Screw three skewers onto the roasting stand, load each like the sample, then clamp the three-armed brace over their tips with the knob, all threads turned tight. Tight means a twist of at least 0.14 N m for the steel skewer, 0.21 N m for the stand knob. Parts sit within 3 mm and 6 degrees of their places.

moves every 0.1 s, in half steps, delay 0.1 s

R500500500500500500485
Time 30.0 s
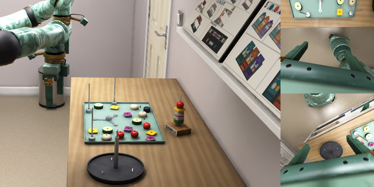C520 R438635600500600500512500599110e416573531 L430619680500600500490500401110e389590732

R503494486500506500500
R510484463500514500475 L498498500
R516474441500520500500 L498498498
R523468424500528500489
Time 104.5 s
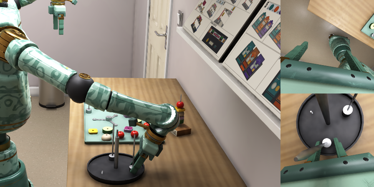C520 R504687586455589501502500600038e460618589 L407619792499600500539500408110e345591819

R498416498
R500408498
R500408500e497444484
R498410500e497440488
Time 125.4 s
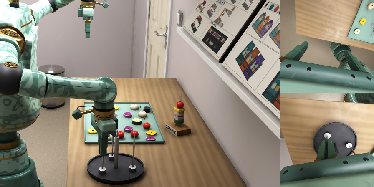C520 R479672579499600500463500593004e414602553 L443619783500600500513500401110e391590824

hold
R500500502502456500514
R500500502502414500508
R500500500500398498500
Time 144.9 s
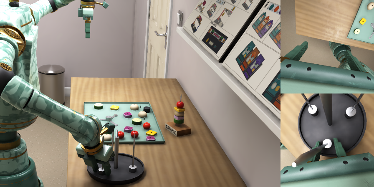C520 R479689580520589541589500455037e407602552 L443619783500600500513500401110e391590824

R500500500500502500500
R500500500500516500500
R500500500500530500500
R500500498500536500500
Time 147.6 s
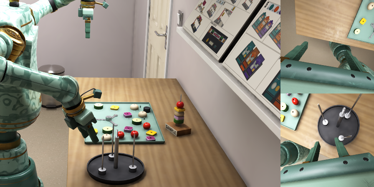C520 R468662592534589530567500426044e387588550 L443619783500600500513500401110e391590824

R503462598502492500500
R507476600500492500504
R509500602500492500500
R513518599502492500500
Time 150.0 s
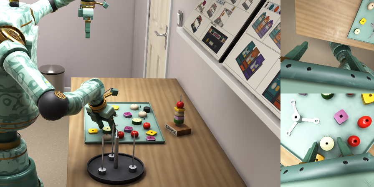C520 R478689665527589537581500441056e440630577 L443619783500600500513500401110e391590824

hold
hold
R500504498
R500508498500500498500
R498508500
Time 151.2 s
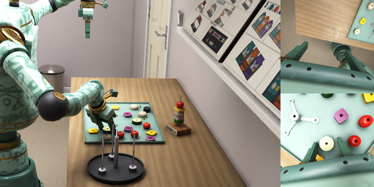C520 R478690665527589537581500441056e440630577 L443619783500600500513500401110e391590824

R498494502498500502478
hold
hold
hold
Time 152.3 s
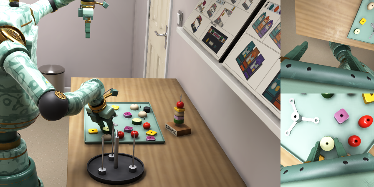C520 R478689665527589536581500441040e440630577 L443619783500600500513500401110e391590824

R499476492
R499452478
R499440454
R499438430
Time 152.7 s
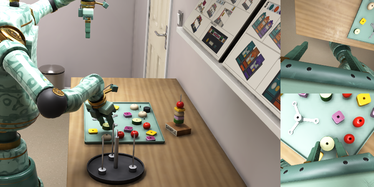C520 R478682661527589536581500441040e440627575 L443619783500600500513500401110e391590824

R501438418
R500440414500500500500
R502438414
R500440416
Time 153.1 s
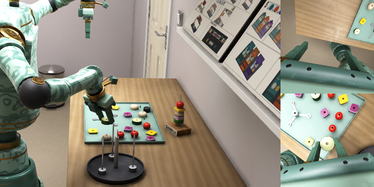C520 R478669643527589536580500440040e429615562 L443619783500600500513500401110e391590824

R500440416
R500440414
R502446410502500500500
R502452408
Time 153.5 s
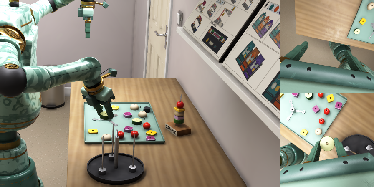C520 R478656624527589536580500440040e415603554 L443619783500600500513500401110e391590824

R502462404
R501474402
R501484398
R501490398
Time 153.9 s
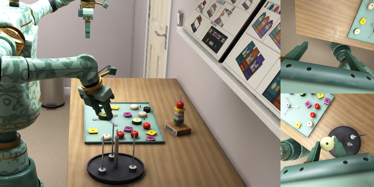C520 R478649603527589537580500440040e400594551 L443619783500600500513500401110e391590824

R502496406e470492498
R502502416
R502512442
R500518466
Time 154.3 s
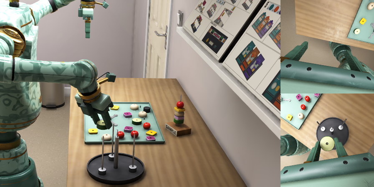C520 R479648583527589537580500440040e394592550 L443619783500600500513500401110e391590824

R499512486
hold
R500500500
R500500500500500498500
hold
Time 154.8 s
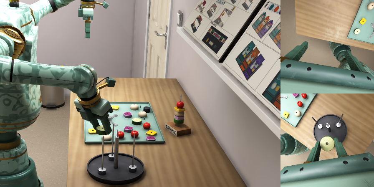C520 R479651580527589536580500440040e393591550 L443619783500600500513500401110e391590824

hold
hold
R500504500
R502508502
R502510502500500502500
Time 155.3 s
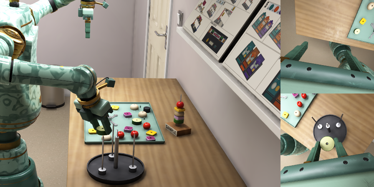C520 R479651580528589536580499440040e393591550 L443619783500600500513500401110e391590824

R502510500
R500510500
R500510500
R500510500
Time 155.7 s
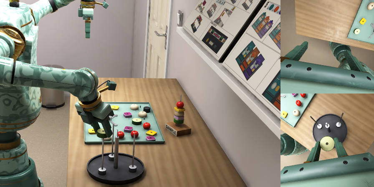C520 R479654580527589536580500440040e394592550 L443619783500600500513500401110e391590824

R498510500
R498508500
hold
hold
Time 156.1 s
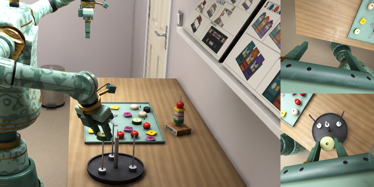C520 R479656580527589536580500440040e395592550 L443619783500600500513500401110e391590824

hold
R500520500
R500546500
R500566500
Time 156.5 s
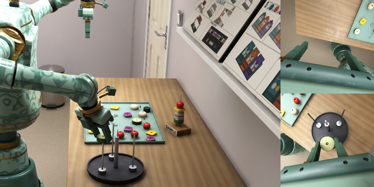C520 R479659580527589537580500440040e395592550 L443619783500600500513500401110e391590824

R500574500
R500580500
R500576500
R500562500
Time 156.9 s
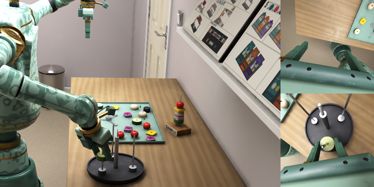C520 R479678580527589537580501440040e401597550 L443619783500600500513500401110e391590824

R500544500
R500520500
R500504500500500500514
R500502500500500500513
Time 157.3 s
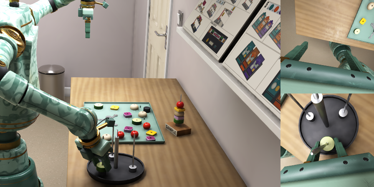C520 R479684580527589537580500440040e403599551 L443619783500600500513500401110e391590824

hold
hold
hold
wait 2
R500472500
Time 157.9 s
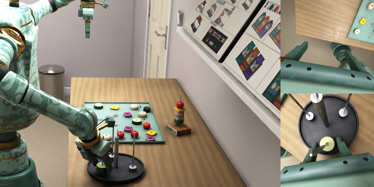C520 R479684580527589537580500440053e403599551 L443619783500600500513500401110e391590824

R498442500
R498418502
R500402504
R503398516
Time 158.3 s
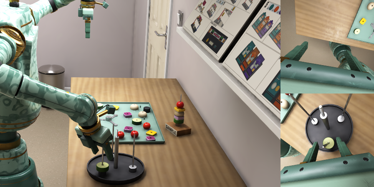C520 R480670581527589536580500440053e399595550 L443619783500600500513500401110e391590824

R506402530500500500500e488494499
R512424555
R519450579
R524476595
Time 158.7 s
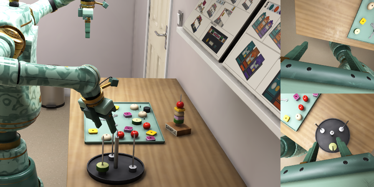C520 R482652590528589536580499440053e397593550 L443619783500600500513500401110e391590824

R527494602
R527504604
R525508603
R525516603
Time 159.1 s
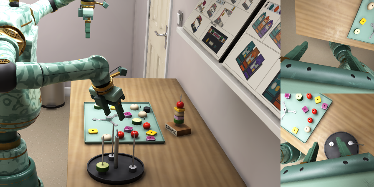C520 R488651612527589536580500440053e410599552 L443619783500600500513500401110e391590824

R525522599500500500500
R525526599
R525530599e577534549
R524534597e574530553
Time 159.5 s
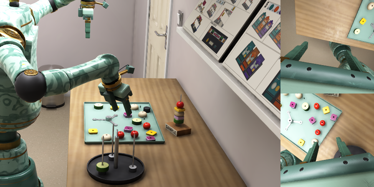C520 R493656634527589536580500440053e427608560 L443619783500600500513500401110e391590824

R524534597
R524534595
R522534595500500500503
R524534597
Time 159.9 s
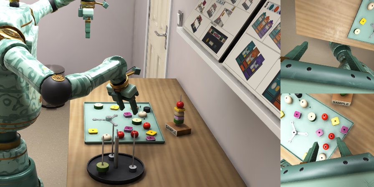C520 R499664656527589536580500440054e443616573 L443619783500600500513500401110e391590824

R524534597
R524534595
R522536591
R520538583
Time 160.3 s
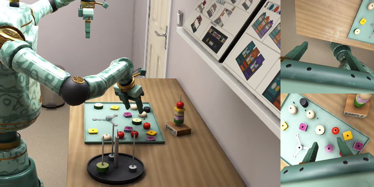C520 R505671677527589536580500440056e455622591 L443619783500600500513500401110e391590824

R517542569
R511542541
R505538516
R502522502
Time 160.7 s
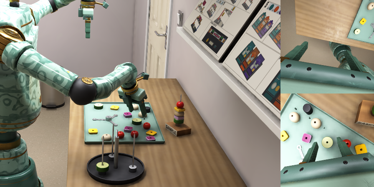C520 R508680690527589536580500440056e459627606 L443619783500600500513500401110e391590824

R500508498
hold
hold
R496514500
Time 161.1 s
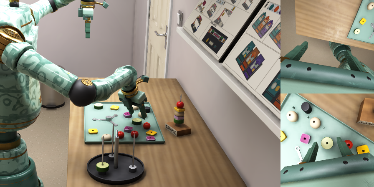C520 R508682690527589536580500440056e459629607 L443619783500600500513500401110e391590824

R494530500
R496532500
R498528500
R500514500
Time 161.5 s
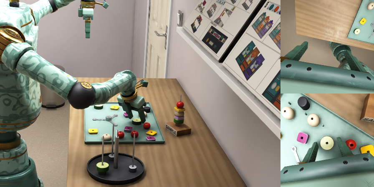C520 R507689690527589536580500440056e458632608 L443619783500600500513500401110e391590824

R500504500
hold
R498500500500500500478
hold
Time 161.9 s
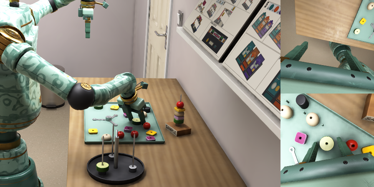C520 R507689691527589536580500440056e458632608 L443619783500600500513500401110e391590824

hold
hold
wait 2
R499478486500498500490
R498456470500494500500
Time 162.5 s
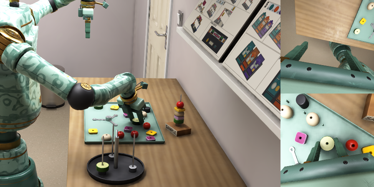C520 R507688689527589536581500441040e458631607 L443619783500600500513500401110e391590824

R498452442500490500500
R496456416500488502500
R496460404502486502500
R497462400500484500500
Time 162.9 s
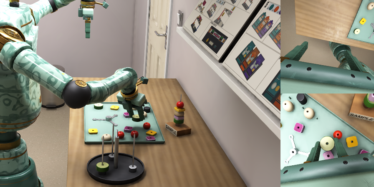C520 R507679676524589538585500447040e456626596 L443619783500600500513500401110e391590824

R497464400500484500500
R497462398500486502500
R495464398500486502500
R495464398500484500500
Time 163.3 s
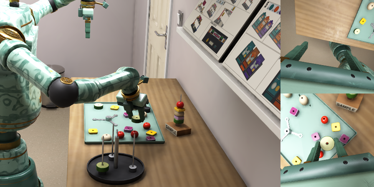C520 R506671654520589541590500456040e448619580 L443619783500600500513500401110e391590824

R497462400500484500500
R497462400500486500500
R497464400500486500500
R497464400500486500500
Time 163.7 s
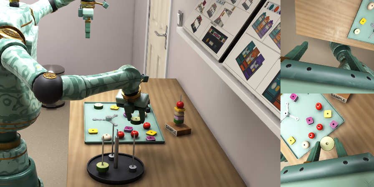C520 R505662629515589543595500468040e437611566 L443619783500600500513500401110e391590824

R497462398500484500500
R495464400500484500500
R495464400500486500500
R495466400500486502500
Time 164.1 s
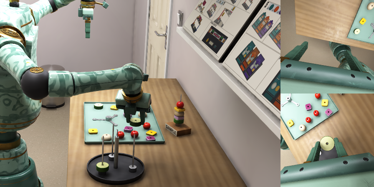C520 R505655609510589545598500478040e431607562 L443619783500600500513500401110e391590824

R498470406498486502500
R498476414498488500500
R498494438498492500500
R498508466500496500500
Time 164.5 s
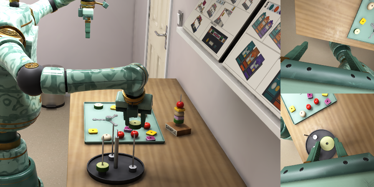C520 R504649589506589545599500487040e429603560 L443619783500600500513500401110e391590824

R499510484
R500504496
hold
hold
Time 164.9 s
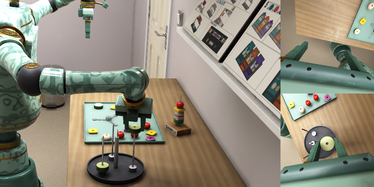C520 R504651586505589546599500488040e429603560 L443619783500600500513500401110e391590824

hold
R500500500500498500500
R500502500
R500506500
R500510502
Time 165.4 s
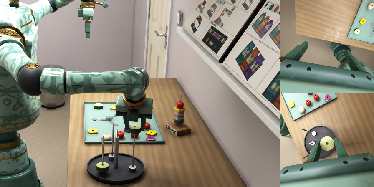C520 R504651586505589546599500489040e430603561 L443619783500600500513500401110e391590824

R500510502
R500510500
R498510500
R498510500
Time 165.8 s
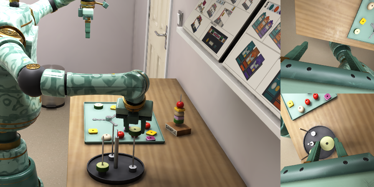C520 R504653587505589546599500489040e430604561 L443619783500600500513500401110e391590824

R500510498
R500508500
R500506500498500500500
hold
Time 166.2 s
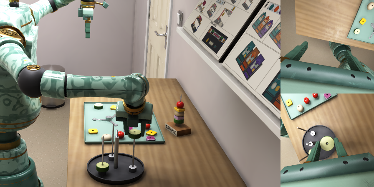C520 R504656587505589546599500489040e430605561 L443619783500600500513500401110e391590824

hold
R498520500
R498544500
R500564500500502498500
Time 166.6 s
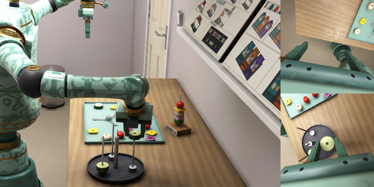C520 R504658587504589545599500489040e430606561 L443619783500600500513500401110e391590824

R502574500
R500580500
R500578500
R500560500
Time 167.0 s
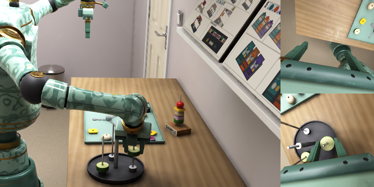C520 R504674587505589545599500489040e431611562 L443619783500600500513500401110e391590824

R500542500
R500522500
R500506500500500500514
R500502500500500500513
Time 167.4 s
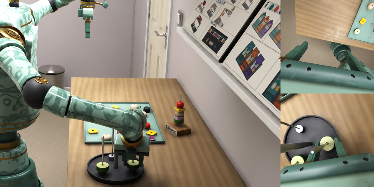C520 R504684587505589545599500489040e432615564 L443619783500600500513500401110e391590824

hold
hold
hold
hold
hold
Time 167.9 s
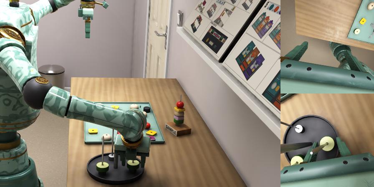C520 R504684587505589545599500489053e432615564 L443619783500600500513500401110e391590824

R500472500
R500440500
R498414502
R496396506
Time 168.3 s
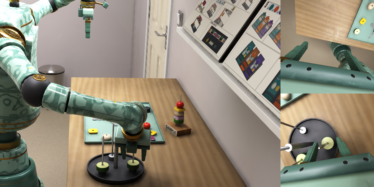C520 R505675587506589545599500489053e431613563 L443619783500600500513500401110e391590824

R491394519
R486404537
R480438565500498502500
R474476590
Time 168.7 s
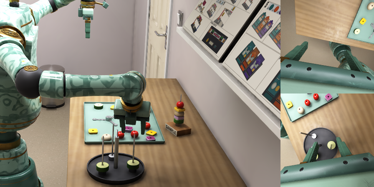C520 R503654593506589545599499488053e428605560 L443619783500600500513500401110e391590824

R471500602
R469512606e502502502
R469518606
R469518606
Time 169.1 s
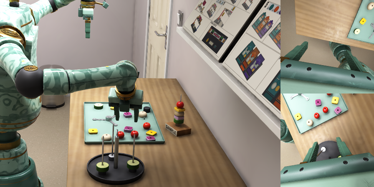C520 R496655615505589544599500489053e428605560 L443619783500600500513500401110e391590824

R469520606
R469520604
R469518604
R469518604
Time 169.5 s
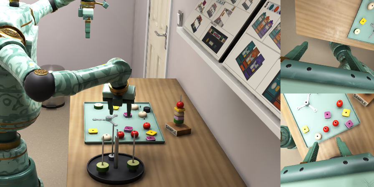C520 R490659639505589545599500489053e433609564 L443619783500600500513500401110e391590824

R469518606
R469518604
R469518604
R469516602
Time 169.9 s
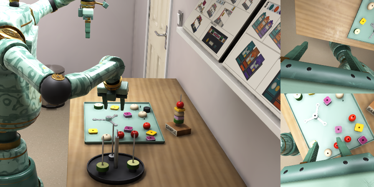C520 R483663662505589545599500489053e443615573 L443619783500600500513500401110e391590824

R469516602
R469518602500502500503
R469518604
R469518604
